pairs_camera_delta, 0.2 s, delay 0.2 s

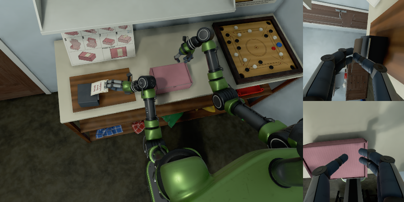R 188 -250 1198, -9 34 94, 97 -19 17, 24, tips 0 -21 145, 12 20 146, -12 20 147. L -244 -84 1087, -100 -7 6, 3 35 93, 0, tips 0 5 144, 12 -6 146, -12 -6 146. Base. Camera 1900, 9 -37 -93

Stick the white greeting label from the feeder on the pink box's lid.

R: position x=+0 y=+0 z=+0 grip=+1 thumb thumb_x=+0 thumb_y=+0 thumb_z=+0 index index_x=+0 index_y=+0 index_z=+0 middle middle_x=+0 middle_y=+1 middle_z=-1 | L: position x=+120 y=-24 z=+3 rotation rx=-1.2 ry=+6.5 rz=+22.5 thumb thumb_x=+0 thumb_y=-21 thumb_z=-13 index index_x=+0 index_y=+19 index_z=-10 middle middle_x=+0 middle_y=+17 middle_z=-8 | base forward=+0 left=+0 turn_left=+0.0
